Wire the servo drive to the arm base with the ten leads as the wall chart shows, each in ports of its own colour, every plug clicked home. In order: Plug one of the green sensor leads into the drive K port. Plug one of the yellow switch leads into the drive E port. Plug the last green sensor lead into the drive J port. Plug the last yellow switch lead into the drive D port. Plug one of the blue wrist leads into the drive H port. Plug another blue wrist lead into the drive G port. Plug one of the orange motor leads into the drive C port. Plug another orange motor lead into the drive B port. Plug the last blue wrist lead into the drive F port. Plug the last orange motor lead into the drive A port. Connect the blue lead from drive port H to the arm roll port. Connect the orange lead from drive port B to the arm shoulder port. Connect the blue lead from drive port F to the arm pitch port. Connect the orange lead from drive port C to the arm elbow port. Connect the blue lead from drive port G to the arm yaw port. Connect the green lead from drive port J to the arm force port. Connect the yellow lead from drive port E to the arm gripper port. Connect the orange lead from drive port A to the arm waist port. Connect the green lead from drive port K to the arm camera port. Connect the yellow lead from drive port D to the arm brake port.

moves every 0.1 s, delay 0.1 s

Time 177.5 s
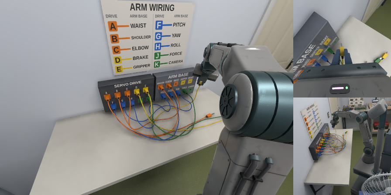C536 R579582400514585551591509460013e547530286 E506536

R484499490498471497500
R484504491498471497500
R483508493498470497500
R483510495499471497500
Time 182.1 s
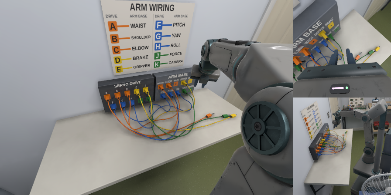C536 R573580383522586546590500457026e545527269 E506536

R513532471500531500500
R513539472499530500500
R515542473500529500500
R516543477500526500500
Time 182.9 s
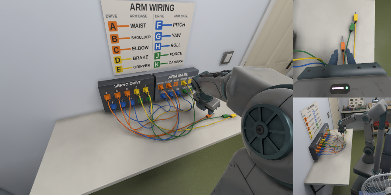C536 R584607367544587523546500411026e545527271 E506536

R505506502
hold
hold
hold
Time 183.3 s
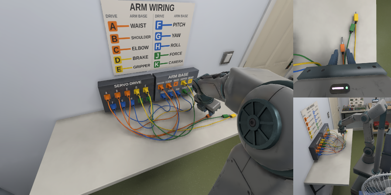C536 R586609368544586523546500411026e545527273 E506536

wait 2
R504505503500502501500
R508510506500503501500
R508514506
R504515503
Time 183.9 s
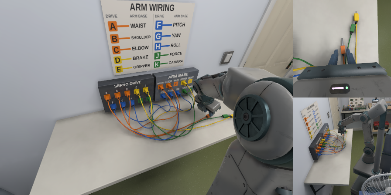C536 R588613370544587522544500410026e546528277 E506536

R502510500
hold
hold
R499500500500500500474
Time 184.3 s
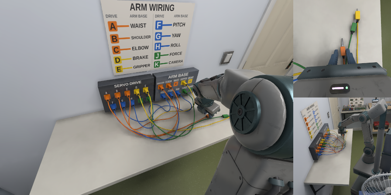C536 R589615370544587522544500410026e546528278 E506536

hold
R500500500
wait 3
R500488500
R499474501500498500500
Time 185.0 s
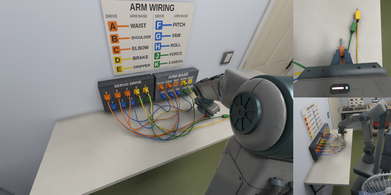C536 R589615370544587522544500410015e546528278 E506536

R493458504500491500500
R487450507500483500500
R481450509500475500500
R477457511500471500500
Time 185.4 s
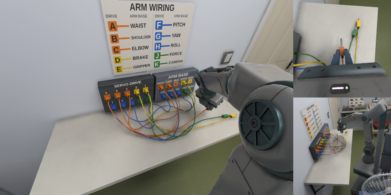C536 R585597372540587529558500419015e545527269 E506536

R476465512499469501500
R476471512499468501500
R476479512500468501500
R475486511500468500500
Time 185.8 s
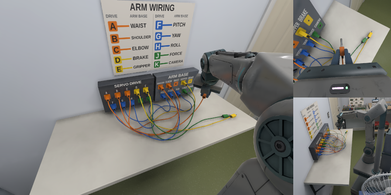C536 R575583377523587543588500452015e545527265 E506536

R475493511500469500500
R475499511499469501500
R476506512499468501500
R475510515500468500500
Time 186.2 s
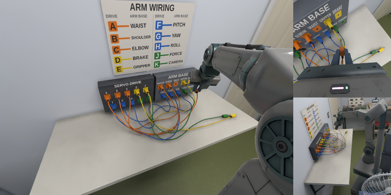C536 R566581381505588548599500489015e546527266 E506536

R474511521500472500500
R475511526500477500500
R482509525500486501500
R489505519500494501500
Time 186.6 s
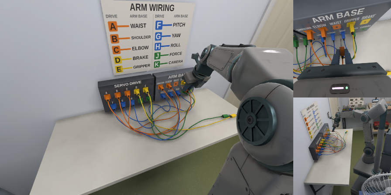C536 R554586390485588545595500532015e545528278 E506536

R495501512
R497501508
hold
R500499501
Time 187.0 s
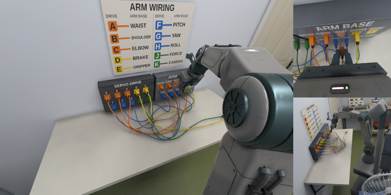C536 R552587395483588545594501534015e545529282 E506536

R500499500
hold
hold
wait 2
R500500503501500499500
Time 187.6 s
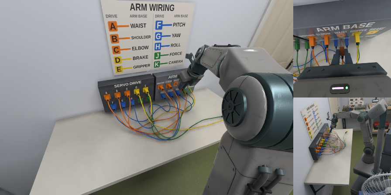C536 R552587395483588545594501534015e545529282 E506536

R500500506
R499500507
R498500508
R496500510
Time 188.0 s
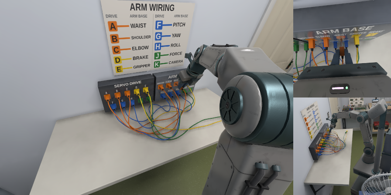C536 R552587398484588546594499534015e545530285 E506536

R495500513
R496500515
R495500516
R495500517501501500500
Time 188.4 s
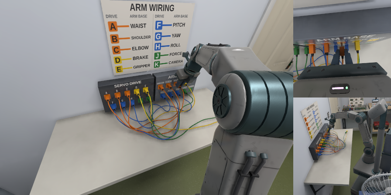C536 R550587403484588544594500534015e545531290 E506536

R495500518e494505513
R496500516e495503509
hold
hold
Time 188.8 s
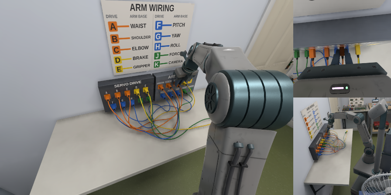C536 R549587406484589544594500534015e543532294 E506536

hold
R500500505503501500508
R501501500503501500511
R501501499
R502498496
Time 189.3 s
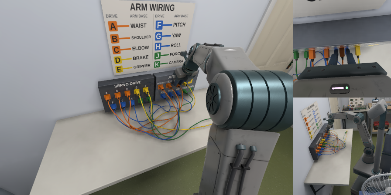C536 R549587405485588546594499533026e544532291 E506536

R503489494
R506481490500502500500
R515476484501511498500
R524478481501520496500
